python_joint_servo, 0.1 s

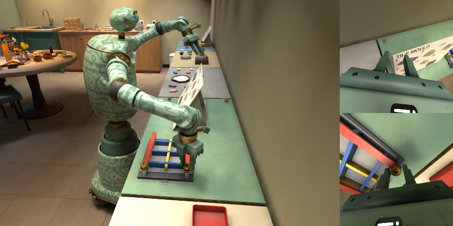R joints 64 89 -66 62 -113 93 -95, 354 -710 68, 1 -1 -100, 64 -77 1, 35. L joints 121 35 -89 103 -110 75 10, 556 49 333, 47 -43 -77, -67 -74 0, 40. Torso joints 281. Base. Camera 220 -1408 652, 9 89 -45, 99 -11 -2
right.servo_j([1.109, 1.553, -1.156, 1.088, -1.970, 1.632, -1.664])
right.gripper.move(0.035)
left.servo_j([2.113, 0.605, -1.552, 1.798, -1.924, 1.314, 0.172])
left.gripper.move(0.040)
torso.move(0.281)
base.move(0.000, 0.000, 0.000)

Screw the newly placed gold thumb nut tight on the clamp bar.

right.servo_j([1.104, 1.549, -1.149, 1.080, -1.971, 1.635, -1.797])
right.gripper.move(0.019)
left.servo_j([2.113, 0.603, -1.552, 1.797, -1.924, 1.314, 0.172])
